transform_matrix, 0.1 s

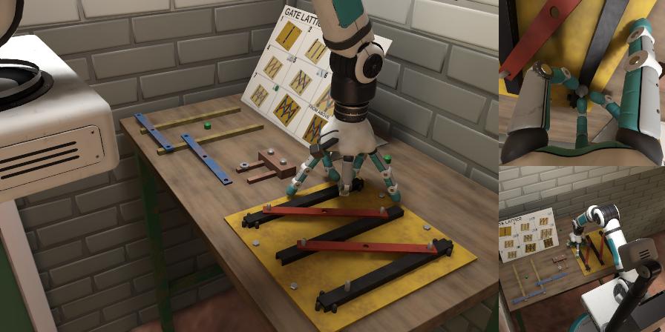R 606 -25 19, 1 0 -100, 66 75 0, 26, tips 0 -21 132, 98 -32 141, 12 17 132, -12 17 133, -96 -31 142. Base. Camera 40 -538 512, 48 71 -52, 83 -56 0
matrix: -0.754 0.657 0.007 0.606 0.657 0.754 -0.001 -0.025 -0.006 0.004 -1.000 0.019; gripper: 0.026; thumb: 0.000 -0.021 0.132; index: 0.098 -0.032 0.141; middle: 0.012 0.017 0.132; ring: -0.012 0.017 0.133; little: -0.096 -0.031 0.142
base: 0.000 0.000 0.000

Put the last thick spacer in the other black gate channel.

matrix: -0.754 0.657 0.007 0.606 0.657 0.754 -0.001 -0.025 -0.006 0.004 -1.000 0.022; thumb: 0.000 -0.022 0.132; index: 0.106 -0.034 0.135; middle: 0.012 0.018 0.132; ring: -0.013 0.018 0.133; little: -0.110 -0.036 0.132
